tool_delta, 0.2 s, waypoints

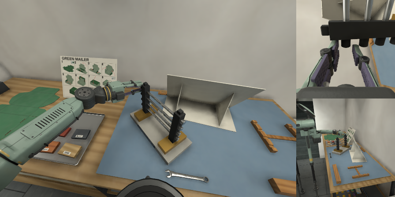R -49 336 475, 81 18 56, -14 98 -11, 29. Base. Camera 560, 0 66 75, 100 0 0

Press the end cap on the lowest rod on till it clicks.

R500500505501499501500
